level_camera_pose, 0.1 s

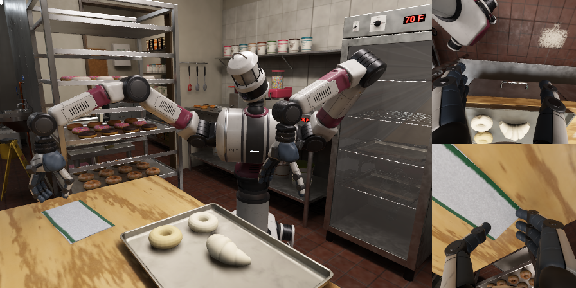R -528 385 865, 3 100 1, -100 3 -4, 44, tips 0 -33 145, 23 29 147, 0 29 146, -23 29 146. L 215 351 865, 0 100 0, 61 0 -80, 126, tips 0 76 145, 23 -74 147, 0 -74 147, -23 -74 147. Camera 1350, 0 24 97, 100 0 0
R368596466503600501400503496044t500500500i500500500m500500500r500500500 L554588466500600500561500420126t500500500i500500500m500500500r500500500

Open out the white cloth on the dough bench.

R367596466503600501400503496046t500501500i500502500m500502500r500503500
